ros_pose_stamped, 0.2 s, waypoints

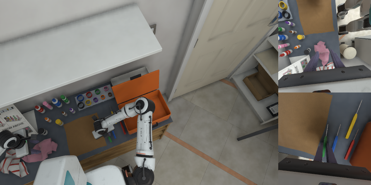R 370 -118 15, 0 -1 -100, 13 -99 1, 13. L 407 253 218, 0 0 -100, -100 0 0, 50. Base. Camera 63 -234 1281, 38 -15 -91, -38 -93 -1
right_pose: {position: {x: 0.3705, y: -0.1178, z: 0.0150}, orientation: {x: 0.998, y: 0.065, z: 0.000, w: 0.004}}
right_gripper: {position: 0.0133}
left_pose: {position: {x: 0.4066, y: 0.2533, z: 0.2182}, orientation: {x: 0.706, y: -0.708, z: -0.001, w: 0.002}}
left_gripper: {position: 0.0497}
base: {forward: 0.0000, left: 0.0000, turn_left: 0.000}

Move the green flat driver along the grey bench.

right_pose: {position: {x: 0.3704, y: -0.1178, z: 0.0185}, orientation: {x: 0.998, y: 0.065, z: 0.000, w: 0.004}}
right_gripper: {position: 0.0098}
left_pose: {position: {x: 0.4067, y: 0.2533, z: 0.2182}, orientation: {x: 0.706, y: -0.708, z: -0.001, w: 0.002}}
base: {forward: -0.0001, left: 0.0000, turn_left: 0.000}
